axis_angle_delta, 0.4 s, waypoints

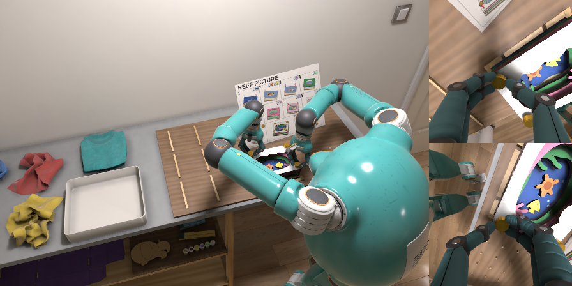R 282 -97 100, -2 1 -100, 100 -6 -2, 14, tips 0 -16 145, 12 16 147, -12 15 146. L 461 -14 100, 0 0 -100, -93 -37 0, 14, tips 0 16 145, 12 -15 146, -12 -15 146. Base. Camera -181 785 1174, 52 -48 -71, -70 -71 -4

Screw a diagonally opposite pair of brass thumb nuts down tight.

right position: 0.0 -0.1 0.0; rotation: -0.12 0.05 -0.99 0.5; gripper: 0.0; thumb: 0.0 2.4 -1.3; index: 0.0 -2.1 -0.9; middle: 0.0 -2.0 -0.8
left position: -0.1 0.0 0.0; rotation: 0.00 0.01 -1.00 20.8; gripper: 0.0; thumb: 0.0 -2.4 -1.2; index: 0.0 2.0 -0.9; middle: 0.0 1.9 -0.7
base: 0.0 0.0 0.0
